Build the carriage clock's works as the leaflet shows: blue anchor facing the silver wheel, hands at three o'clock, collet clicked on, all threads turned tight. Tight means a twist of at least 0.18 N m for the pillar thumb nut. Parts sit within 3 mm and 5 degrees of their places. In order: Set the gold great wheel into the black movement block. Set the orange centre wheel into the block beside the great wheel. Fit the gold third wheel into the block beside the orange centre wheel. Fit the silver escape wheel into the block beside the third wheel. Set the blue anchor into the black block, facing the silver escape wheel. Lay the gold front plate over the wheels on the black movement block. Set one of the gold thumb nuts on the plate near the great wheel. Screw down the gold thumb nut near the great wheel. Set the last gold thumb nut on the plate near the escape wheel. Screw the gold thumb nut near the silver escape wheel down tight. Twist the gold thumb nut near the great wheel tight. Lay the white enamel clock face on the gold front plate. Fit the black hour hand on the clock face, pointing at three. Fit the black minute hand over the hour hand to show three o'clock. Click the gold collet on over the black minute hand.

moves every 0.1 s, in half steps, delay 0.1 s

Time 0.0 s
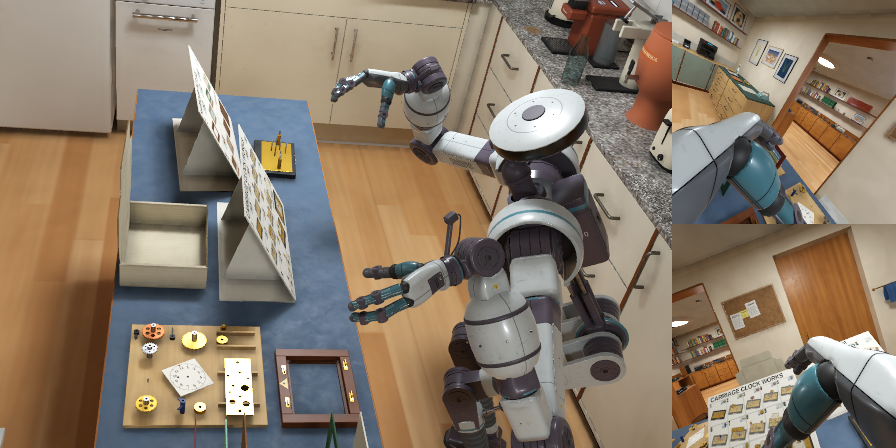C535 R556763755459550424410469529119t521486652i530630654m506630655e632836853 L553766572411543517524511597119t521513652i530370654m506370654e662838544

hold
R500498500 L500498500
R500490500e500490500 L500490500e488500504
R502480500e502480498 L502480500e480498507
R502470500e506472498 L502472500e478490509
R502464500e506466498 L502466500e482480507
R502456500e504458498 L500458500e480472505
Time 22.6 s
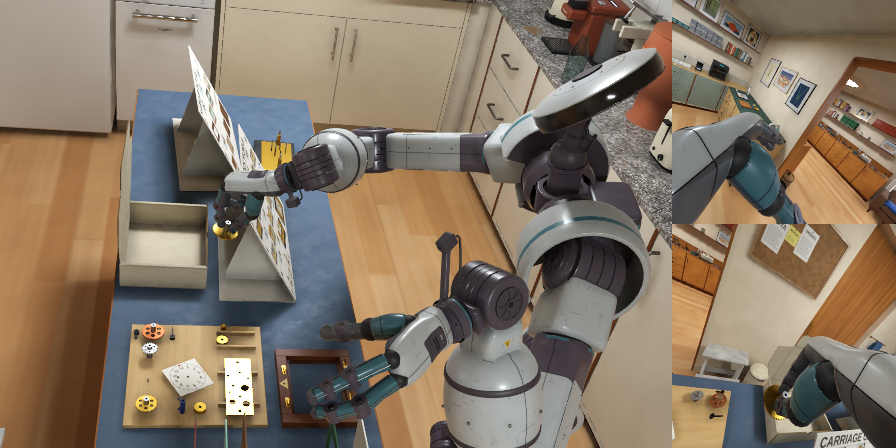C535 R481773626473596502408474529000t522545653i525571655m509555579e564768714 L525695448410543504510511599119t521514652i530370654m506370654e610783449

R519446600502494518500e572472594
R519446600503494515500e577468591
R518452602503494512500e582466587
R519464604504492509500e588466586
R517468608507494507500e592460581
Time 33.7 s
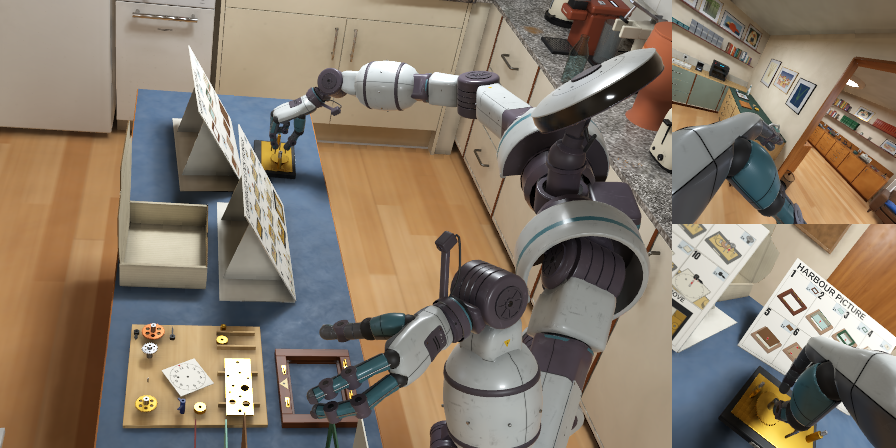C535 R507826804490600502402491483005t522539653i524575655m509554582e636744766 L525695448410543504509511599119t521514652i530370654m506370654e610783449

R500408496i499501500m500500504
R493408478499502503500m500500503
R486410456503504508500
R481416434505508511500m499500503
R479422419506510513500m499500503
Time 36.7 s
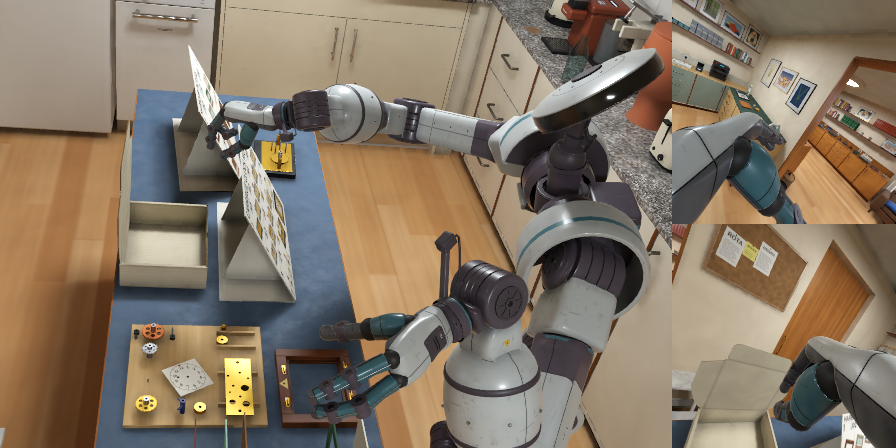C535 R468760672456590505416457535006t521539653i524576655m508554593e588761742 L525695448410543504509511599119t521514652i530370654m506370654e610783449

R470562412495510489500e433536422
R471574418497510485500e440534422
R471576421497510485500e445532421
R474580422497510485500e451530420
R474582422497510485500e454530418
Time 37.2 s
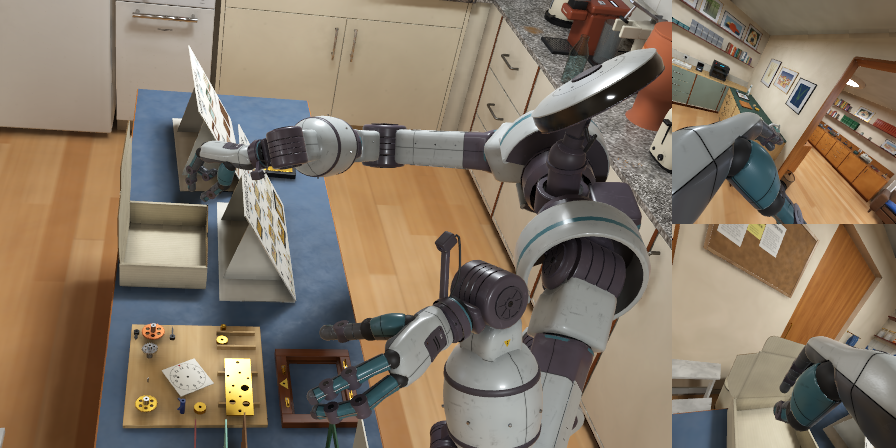C535 R461776649466594505416468544006t521539653i524576655m508554593e571770721 L525695448410543504509511599119t521514652i530370654m506370654e610783449

R472578423497510485500e458528415
R474580422497510485500e459526414
R474580422497510485500e463524412
R472578423497510485500e466520410
R473578425497510485500e469518408
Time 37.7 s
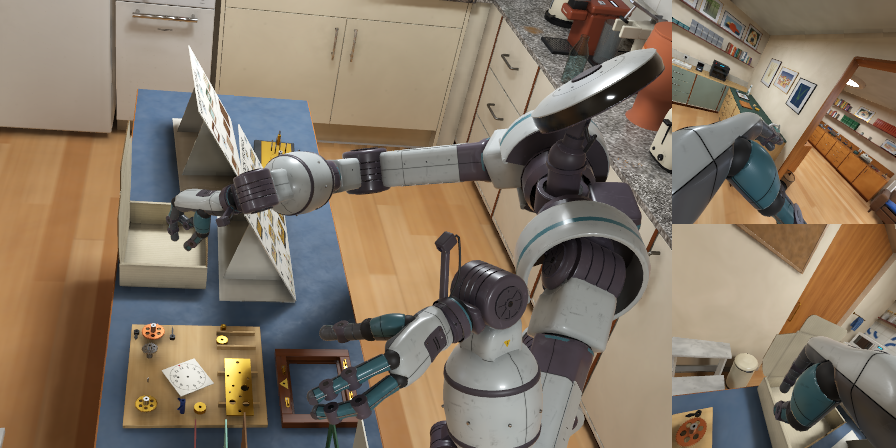C535 R455797629480598505417481553006t521539653i524576655m508554593e560777699 L525695448410543504509511599119t521514652i530370654m506370654e610783449

R473578425497510485500e473516406
R473580425497508485500e476514406
R475576431497508488500e480510413
R484566456498506494500
R493552481
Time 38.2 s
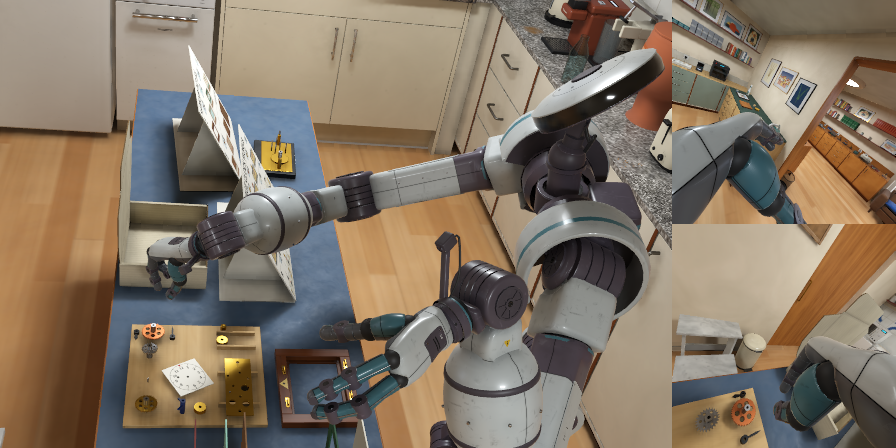C535 R448819608496600504420495560006t521539653i524576655m508554593e553782671 L525695448410543504509511599119t521514652i530370654m506370654e610783449

R500528500500500500500
hold
R501500502
hold
R499502498
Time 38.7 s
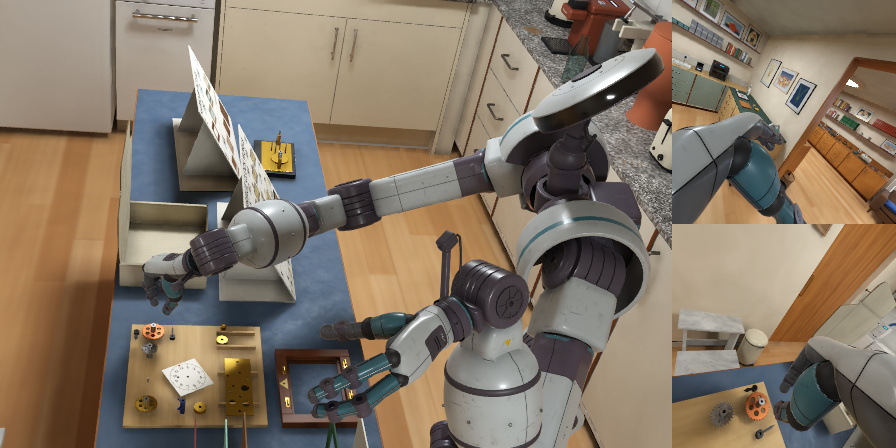C535 R448824607496600504421495561006t521539653i524576655m508554593e553783670 L525695448410543504509511599119t521514652i530370654m506370654e610783449

hold
hold
R498500501
hold
hold
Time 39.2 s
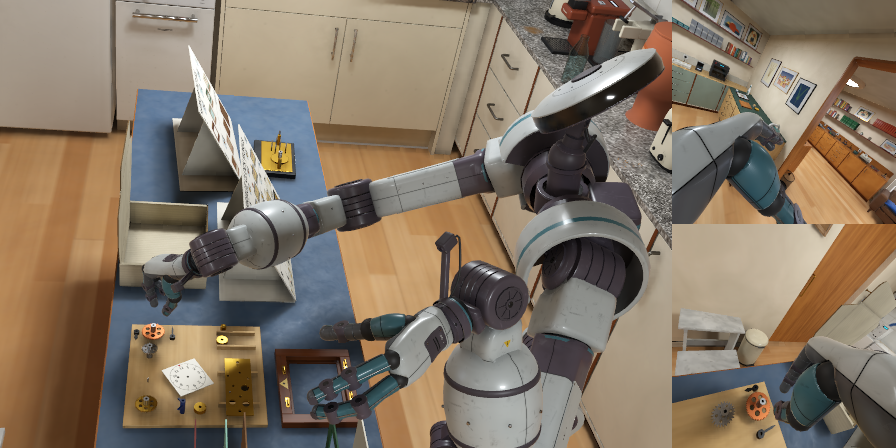C535 R448825607496600504421495561006t521539653i524576655m508554593e553783670 L525695448410543504509511599119t521514652i530370654m506370654e610783449

hold
R491518487
R483538478
R485548476
R490544488
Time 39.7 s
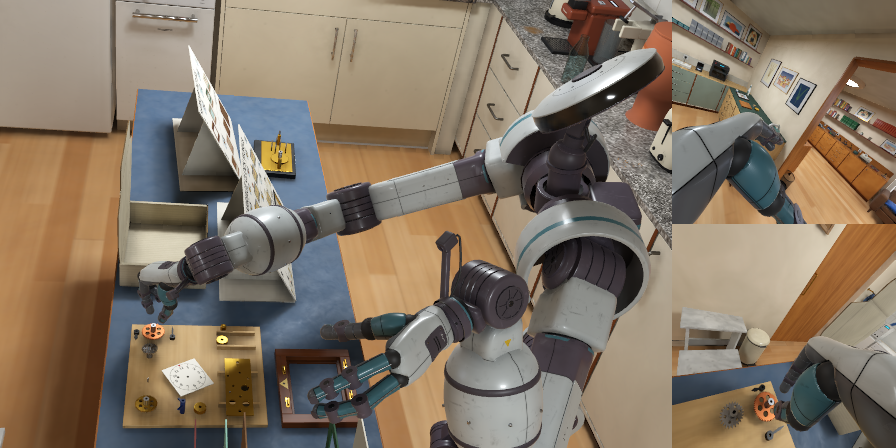C535 R446830604497600504421495561006t521539653i524576655m508554593e553783666 L525695448410543504509511599119t521514652i530370654m506370654e610783449

R497536495
R500530500e504506500
R501516502
hold
hold
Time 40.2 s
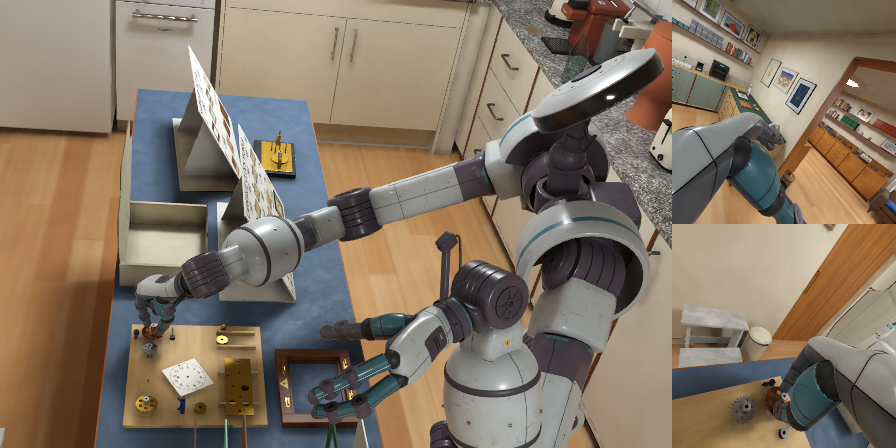C535 R445837603496600504421495561006t521539653i524576655m508554593e554785663 L525695448410543504509511599119t521514652i530370654m506370654e610783449

hold
hold
R500500500
R501502502
hold
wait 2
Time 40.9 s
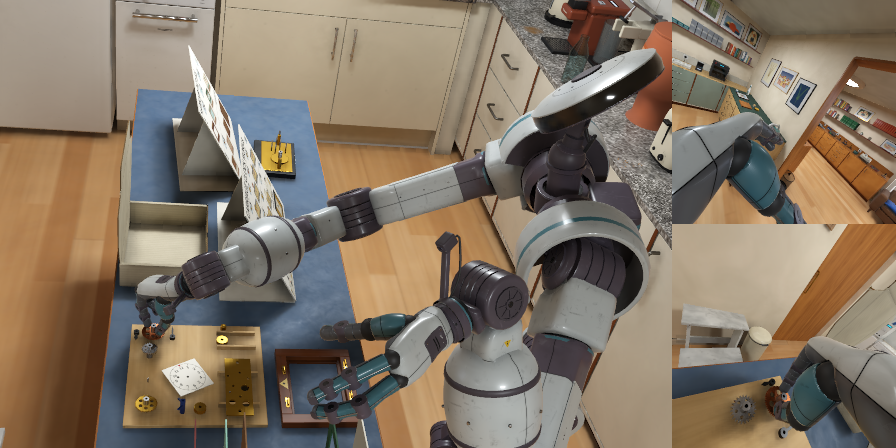C535 R445837603496600504421495561006t521539653i524576655m508554593e554785664 L525695448410543504509511599119t521514652i530370654m506370654e610783449

Rt500502500i500497500
Rt500504500i500495500
Ri501495500
Rt500504500i501495500
Rt500499500i500499500
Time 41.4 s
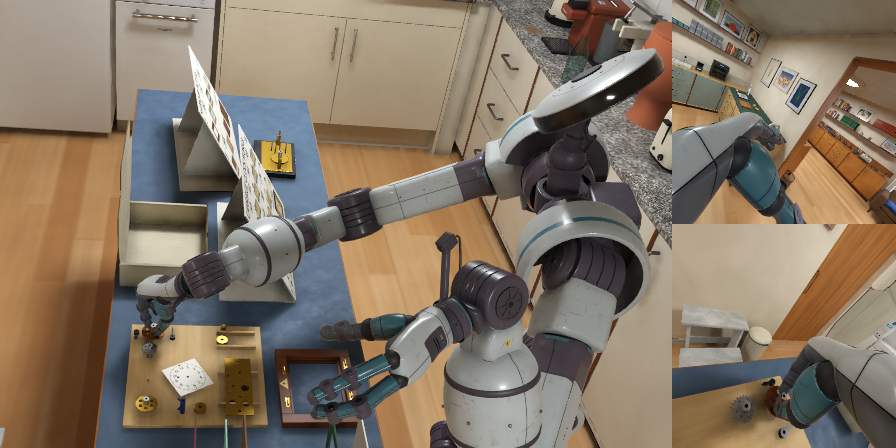C535 R445837603496600504421495561001t521542653i524572655m508554593e554785664 L525695448410543504509511599119t521514652i530370654m506370654e610783449

Rt501504499i501495498m500500499
Rt501508498i501491497m500500496
Rt501511497i502489496
Rm500500496
Rt501511497i502489497m500500496
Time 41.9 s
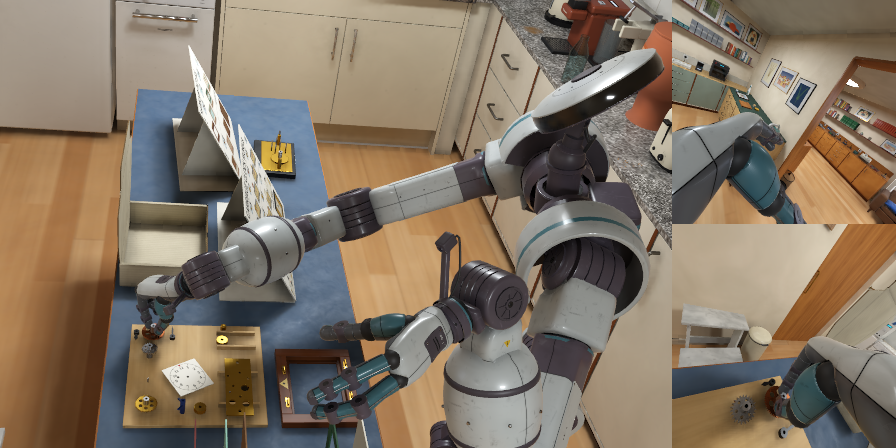C535 R445837603496600504421495561000t521543653i525570655m508554589e554785664 L525695448410543504509511599119t521514652i530370654m506370654e610783449

Rm500500496
Rm500500496
Rm500500496
R500498500
R500492500m500500496
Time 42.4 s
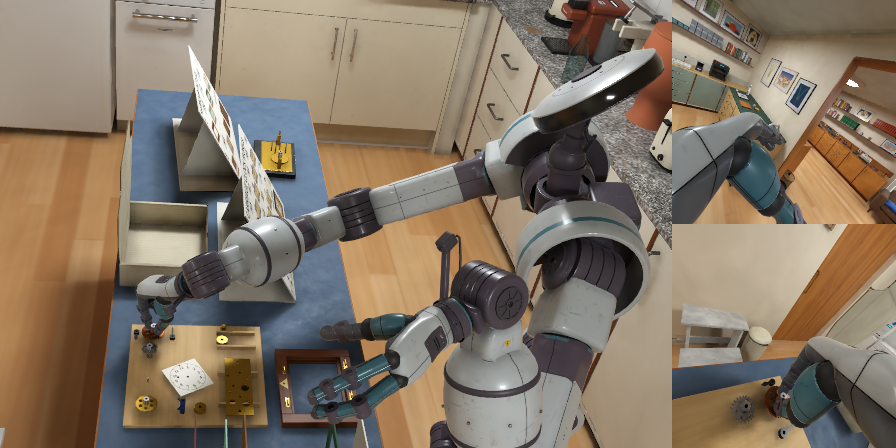C535 R445837603496600504421495561000t521543653i525570655m509554583e554785664 L525695448410543504509511599119t521514652i530370654m506370654e610783449

R500482500
R499472498
R500462500m500502498
R502450499
R500446500
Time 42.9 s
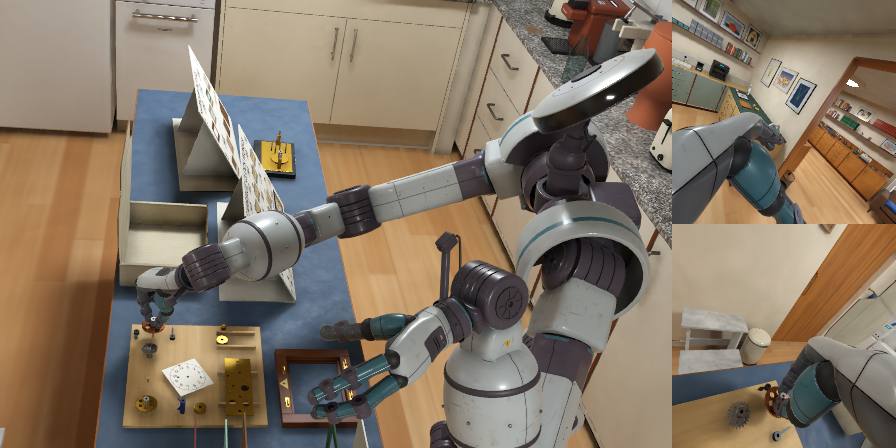C535 R445830603496600504421495561000t521543653i525570655m509556579e553784664 L525695448410543504509511599119t521514652i530370654m506370654e610783449

R499454498
R500470500e492484505
hold
R500496500
hold
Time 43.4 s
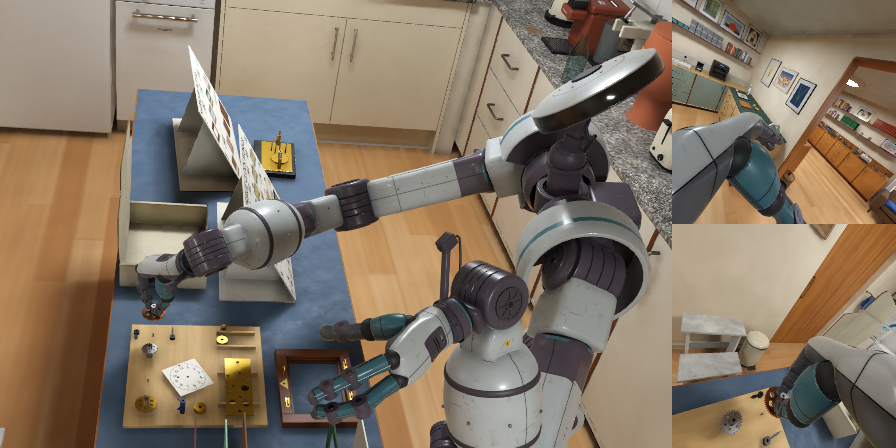C535 R445822603496600504421495561000t521543653i525570655m509556578e551780666 L525695448410543504509511599119t521514652i530370654m506370654e610783449

hold
R500472500
R502442499
R501410502
R503402508501500502500t502511497e484460515
